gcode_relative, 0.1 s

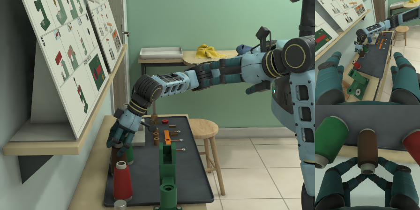R 645 -1 104, 52 9 -85, -17 99 0, 37, tips 19 -26 130, 19 27 131, -19 6 125, -19 -7 125. L 333 230 383, 48 -77 -42, -87 -39 -29, 112, tips 19 66 131, 19 -66 131, -19 -66 131, -19 66 131. Base. Camera 519 1091 621, -1 -94 -33, -100 2 -2

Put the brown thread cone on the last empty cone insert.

T1 G91 G1 X-15.9 Y-7.9 Z9.3 A0.0 B0.0 C-1.1 S22.2
